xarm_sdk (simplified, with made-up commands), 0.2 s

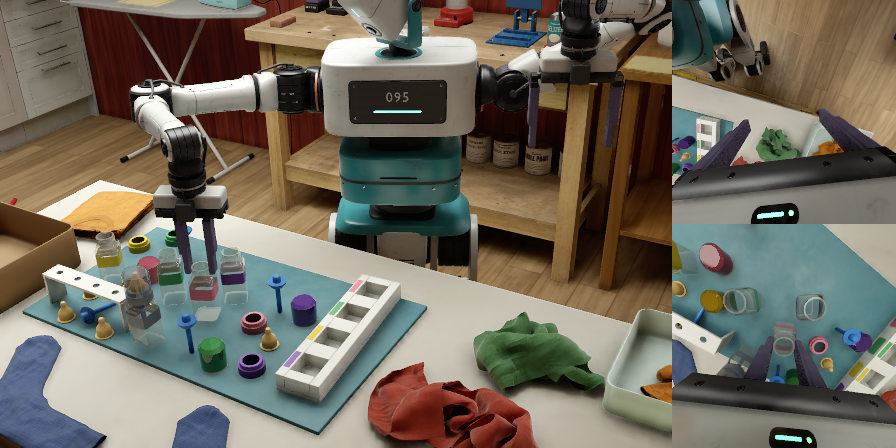R 450 -371 131, 0 0 -100, 1 100 0, 37. L 288 333 331, 0 0 -100, 0 100 0, 128. Base. Camera 1699 81 916, -87 -13 -48, -12 99 -5
right.set_servo_cartesian([449.6, -371.4, 131.0, -179.8, 0.0, 179.7])
right.set_gripper_position(248)
left.set_servo_cartesian([288.1, 332.8, 330.7, 180.0, 0.0, 180.0])
left.set_gripper_position(850)
base.move(0.0, 0.0, 0.0)

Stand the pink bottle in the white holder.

right.set_servo_cartesian([450.4, -358.6, 166.0, -179.8, 0.0, 178.2])
right.set_gripper_position(225)
left.set_servo_cartesian([287.9, 333.0, 330.7, 180.0, 0.0, 180.0])
base.move(-0.1, 0.0, 0.0)
